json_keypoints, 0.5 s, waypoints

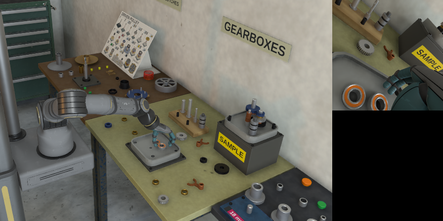R 446 -165 47, -1 1 -100, 94 -34 -1, 47, tips 13 12 104, 20 72 105, 6 70 106. Base. Camera -259 -1198 947, 49 71 -51, 84 -53 6
{"arm": {"points": [446.8, -166.5, 167.0, 414.7, -153.8, 47.3, 477.4, -176.9, 46.7], "thumb": [12.6, 11.6, 104.3], "index": [20.4, 71.7, 105.3], "middle": [5.5, 70.2, 105.6]}, "base": [0.0, 0.0, 0.000]}

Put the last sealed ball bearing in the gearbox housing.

{"arm": {"points": [445.1, -166.1, 174.7, 418.6, -155.5, 54.8, 471.7, -175.0, 54.7], "thumb": [12.5, 16.7, 104.3], "index": [20.3, 62.7, 105.3], "middle": [5.5, 61.4, 105.5]}, "base": [-0.2, 0.0, 0.000]}
